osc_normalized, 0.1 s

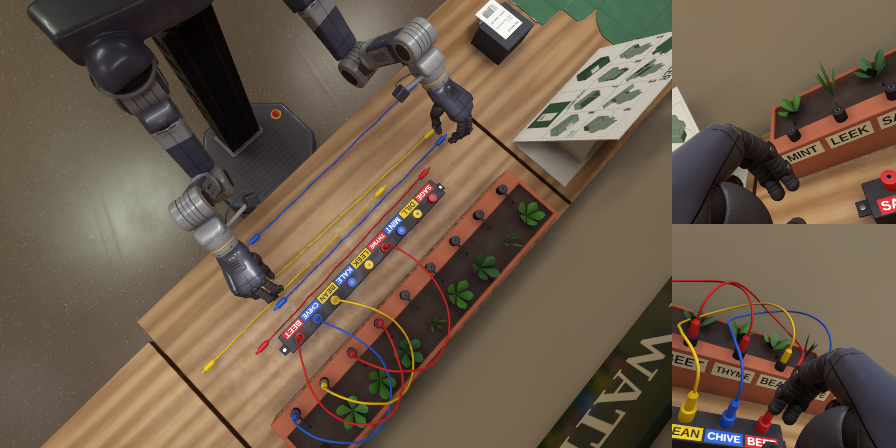R 566 -301 1036, 42 12 -90, 88 -32 36, 21, tips 15 28 124, 24 65 125, 6 65 125, -10 41 66, -21 39 59. L 604 231 1038, 24 -9 -97, -95 -21 -22, 21, tips 15 -29 124, 24 -65 125, 6 -65 125, -10 -40 66, -22 -39 60. Base. Camera 690 -253 1932, -13 16 -98, 71 70 2

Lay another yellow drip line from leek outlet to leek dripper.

[-0.045, -0.051, -0.087, -0.098, 0.120, 0.073, 0.55, 0.000, 0.000, 0.000, 0.000, 0.000, 0.000, 0.000, 0.000, 0.000, 0.000, 0.000, 0.000, 0.000, 0.000, 0.000, -0.063, 0.067, -0.083, 0.070, 0.057, -0.062, 0.55, 0.000, 0.000, 0.000, 0.000, 0.000, 0.000, 0.000, 0.000, 0.000, 0.000, 0.000, 0.000, 0.000, 0.000, 0.000, 0.000, 0.000, 0.000]
